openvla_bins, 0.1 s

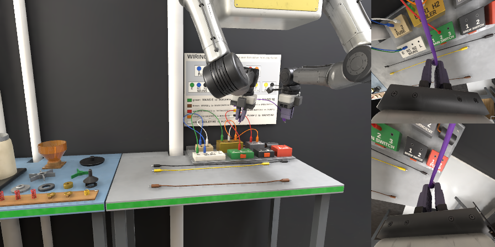R 444 -36 1037, 3 91 40, 71 -31 64, 11. L 235 -30 1013, -9 91 41, 90 25 -36, 11. Base. Camera 368, 0 -98 -19

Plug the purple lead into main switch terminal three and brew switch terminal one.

127 135 133 133 132 141 0 136 139 135 136 122 118 0 128 128 128
